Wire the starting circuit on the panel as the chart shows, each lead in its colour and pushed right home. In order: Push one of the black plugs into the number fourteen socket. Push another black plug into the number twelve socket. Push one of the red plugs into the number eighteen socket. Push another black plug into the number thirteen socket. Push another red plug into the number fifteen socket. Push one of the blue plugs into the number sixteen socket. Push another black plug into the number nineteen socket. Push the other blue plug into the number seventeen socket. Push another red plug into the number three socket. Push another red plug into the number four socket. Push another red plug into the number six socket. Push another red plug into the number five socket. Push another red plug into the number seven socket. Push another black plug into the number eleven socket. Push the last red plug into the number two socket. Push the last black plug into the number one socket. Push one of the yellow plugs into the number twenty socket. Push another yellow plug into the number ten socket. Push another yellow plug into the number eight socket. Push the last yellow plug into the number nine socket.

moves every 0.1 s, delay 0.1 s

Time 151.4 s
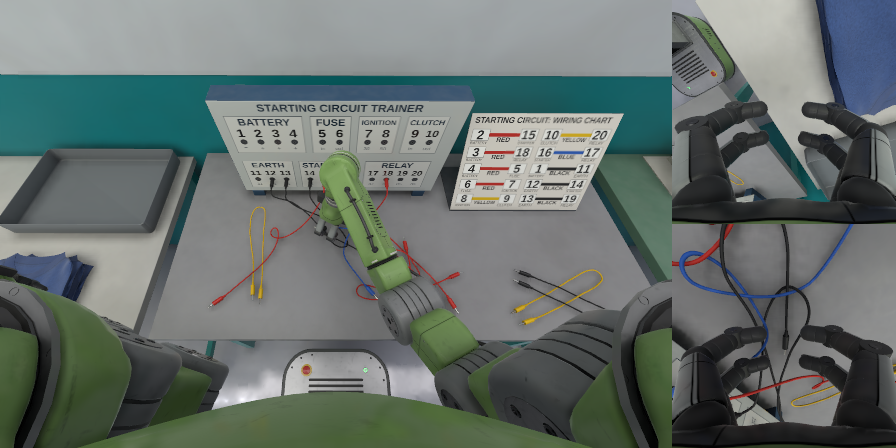C560 R495673347494600503454500411033t519476631i518524631m482524631r482476631e532625276 L337651284504600506410500544033t519525631i518476631m482476631r482524631e406605256 E500560

hold
hold
hold
hold
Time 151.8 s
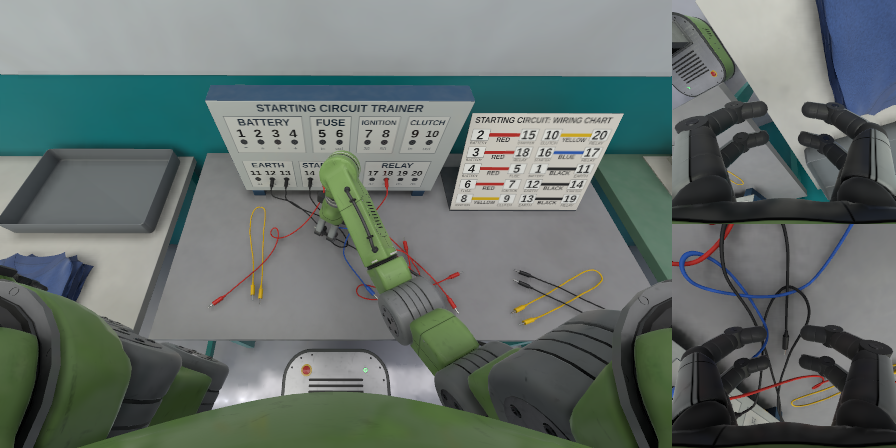C560 R495673347494600503454500411033t519476631i518524631m482524631r482476631e532625276 L337651284504600506410500544033t519525631i518476631m482476631r482524631e406605256 E500560

hold
hold
hold
hold
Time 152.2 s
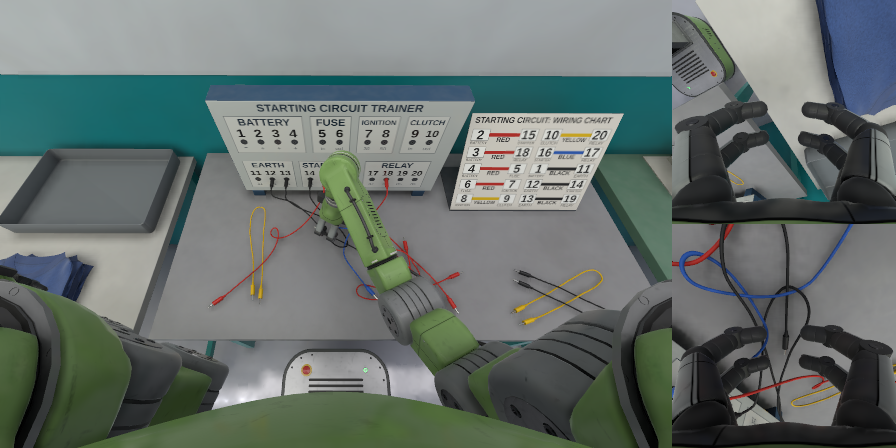C560 R495673347494600503454500411033t519476631i518524631m482524631r482476631e532625276 L337651284504600506410500544033t519525631i518476631m482476631r482524631e406605256 E500560

hold
hold
hold
hold
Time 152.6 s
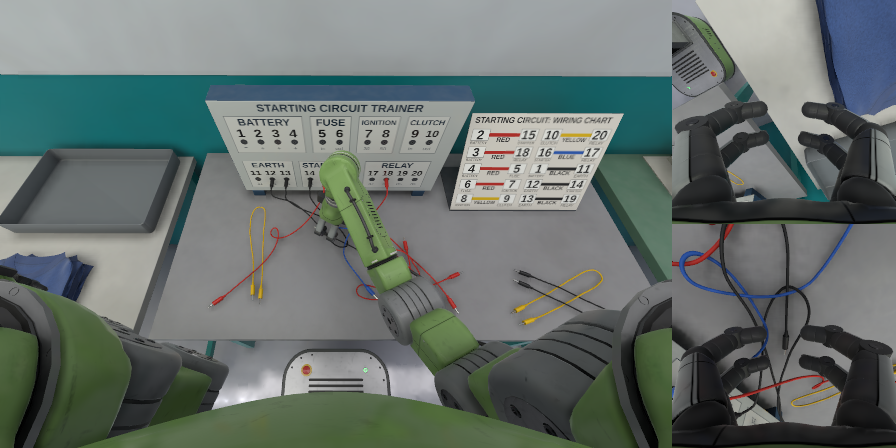C560 R495673347494600503454500411033t519476631i518524631m482524631r482476631e532625276 L337651284504600506410500544033t519525631i518476631m482476631r482524631e406605256 E500560

hold
hold
hold
hold
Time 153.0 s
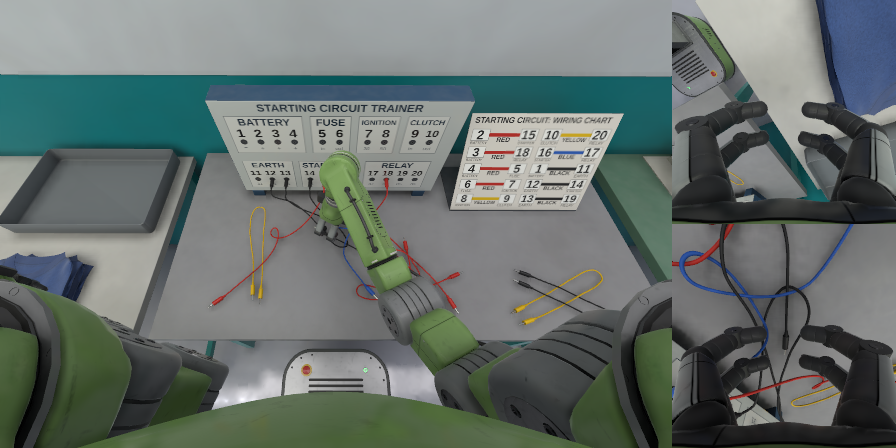C560 R495673347494600503454500411033t519476631i518524631m482524631r482476631e532625276 L337651284504600506410500544033t519525631i518476631m482476631r482524631e406605256 E500560

hold
hold
hold
hold
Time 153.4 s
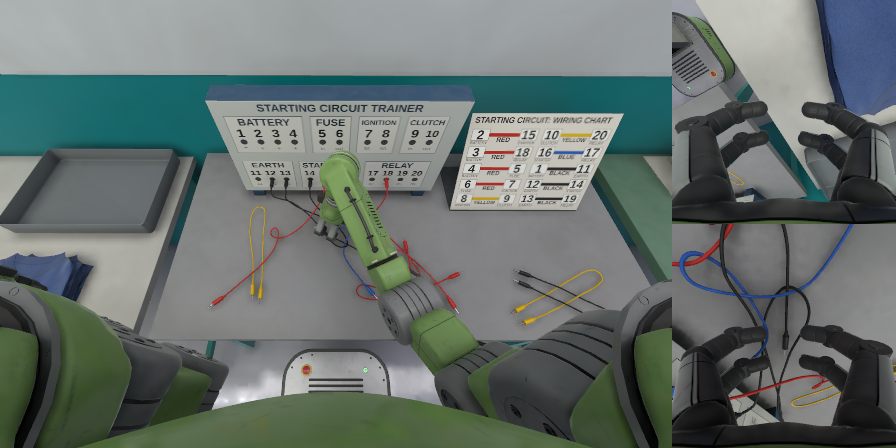C560 R495673347494600503454500411033t519476631i518524631m482524631r482476631e532625276 L337651284504600506410500544033t519525631i518476631m482476631r482524631e406605256 E500560

hold
hold
hold
hold
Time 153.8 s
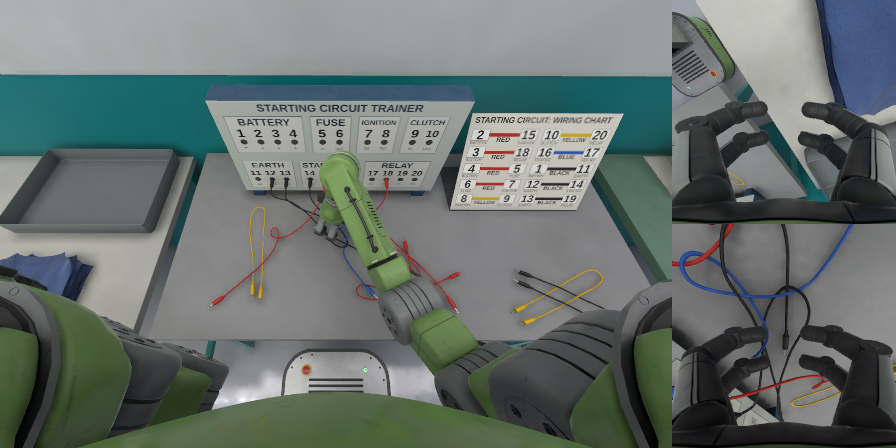C560 R495673347494600503454500411033t519476631i518524631m482524631r482476631e532625276 L337651284504600506410500544033t519525631i518476631m482476631r482524631e406605256 E500560

hold
R497512500500502500500t500504500i500497500m500498500r500502500
R492524502500503500500t500506500i500495500m500495500r500505500
R490531502500504500500i500495500m500495500
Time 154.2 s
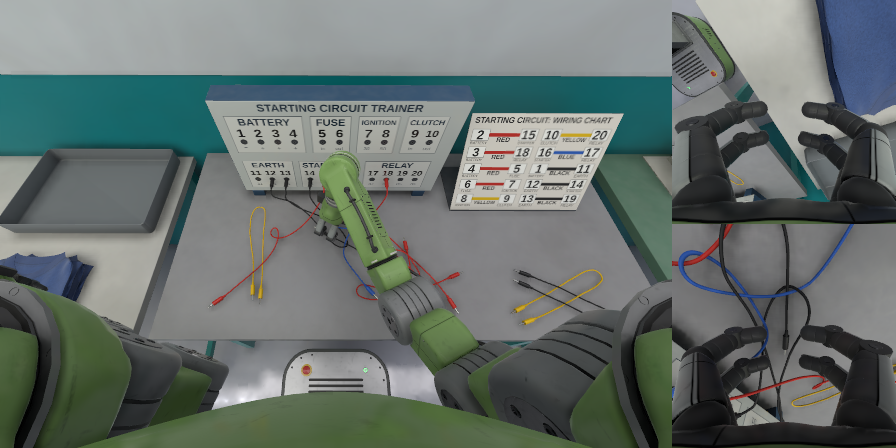C560 R494674347494600503453500412032t519476631i518524631m482524631r482476631e531625276 L336651284504600506410500544033t519525631i518476631m482476631r482524631e406605256 E500560

R491530502500504500500t500503500i500495500m500495500r500505500
R495527501500503500500t500502500i500496500m500496500r500504500
R498522500t500502500i500496500m500496500r500505500
R501516499t500503500m500497500
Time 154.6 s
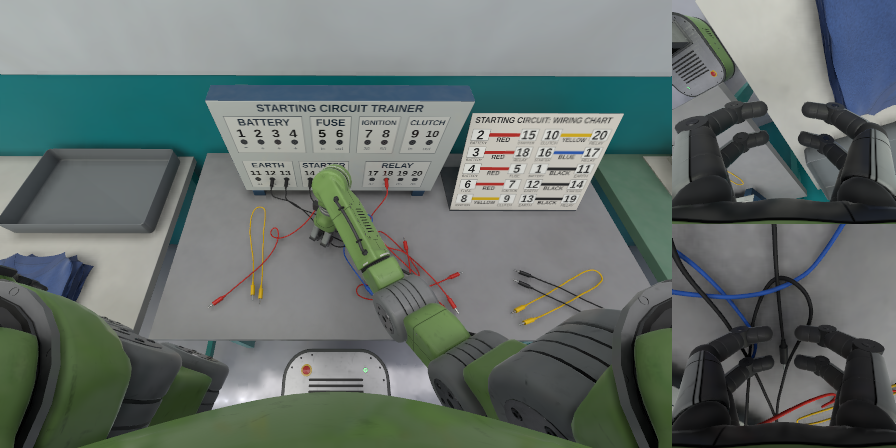C560 R491687348494600503449499414020t519482631i518518631m482518631r482481631e530627277 L337652284504600506410500544033t519525631i518476631m482476631r482524631e406605256 E500560

R502512498t500500499i500497499m500497499r500503499
R501507498t500505496i500490495m500491495r500509495
Rt500509494i500483491m500484491r500515491
R502505499t500515491i500476486m500478485r500522486
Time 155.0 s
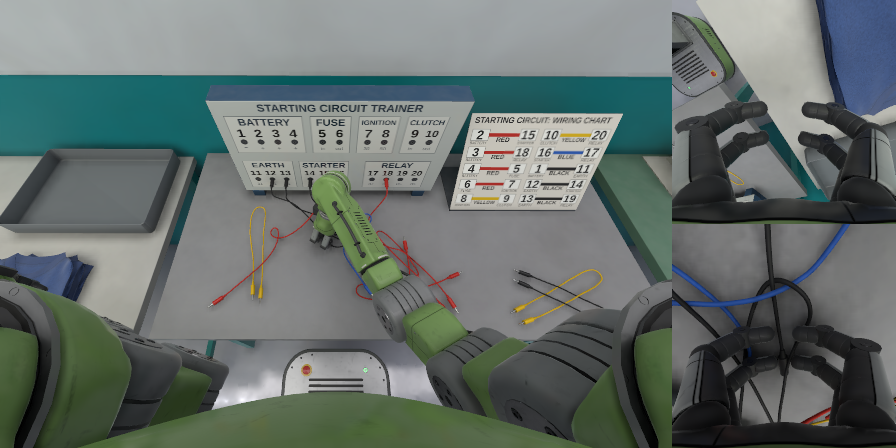C560 R490691348494600503448500414015t519484630i518515629m482514629r482486629e530628278 L337652284504600507410500544033t519525631i518476631m482476631r482524631e406605257 E500560

Rt500511495i500483491m500482490r500520489
Rt500509497i500488494m500480490r500521488
Rt500510496i500487493m500479489r500522487
Rt500511494i500484490m500476487r500524485
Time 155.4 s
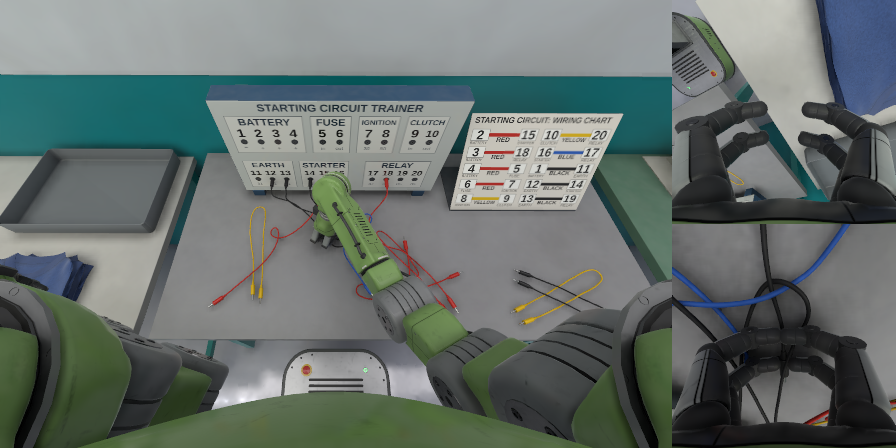C560 R490691348494600504448500414000t519492627i518503625m482511627r482488628e530628277 L337652284504600506410500544033t519525631i518476631m482476631r482524631e406605257 E500560

Rt500512492i500483488m500475485r500525484
Rt500513491i500482486m500474484r500527482
Rt500514490i500481485m500473483
Ri500480484m500472482r500528480
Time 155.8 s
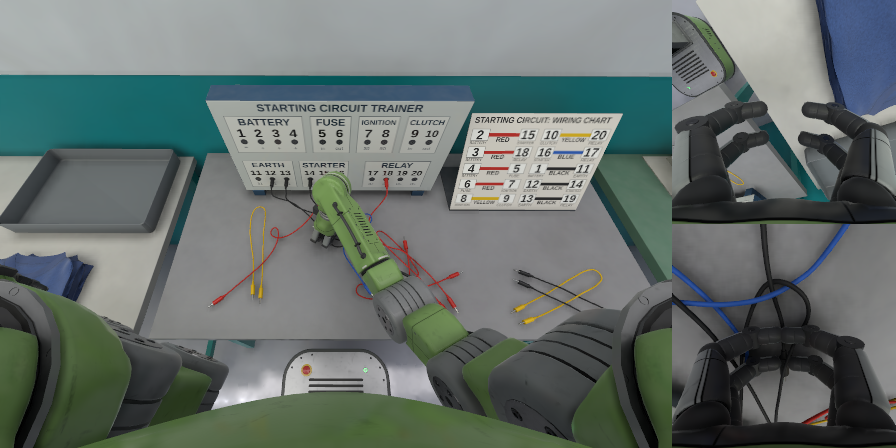C560 R490691348494600504448500414000t519494627i518503627m482511628r482489629e530628278 L337652284504600507410500544033t519525631i518476631m482476631r482524631e406605257 E500560

Rm500471481r500528480
Ri500479484
Rr500529479
R503503499t500514491
R504500499
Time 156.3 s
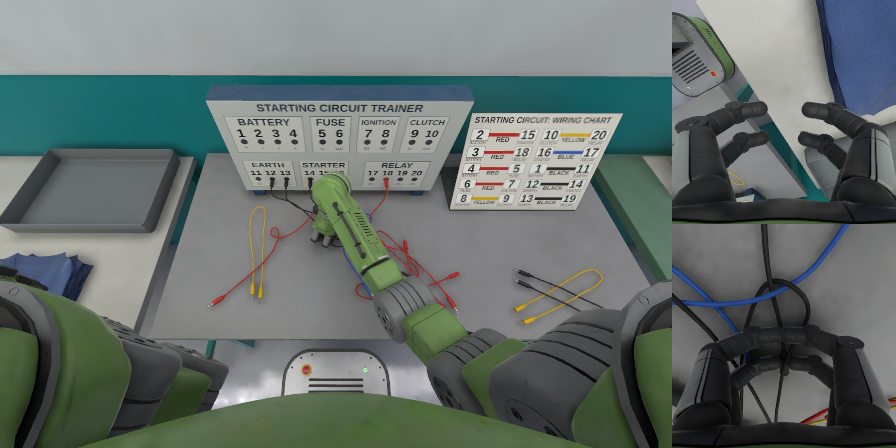C560 R490691348493600504448500414000t519493627i518503627m482511629r482488630e530628278 L336651284504600507410500544033t519525631i518476631m482476631r482524631e406605257 E500560

R506500498i500479483
R509501497t499514490i500478483m500471479r500529477
R512501497m500470478
R513501497 L502499498
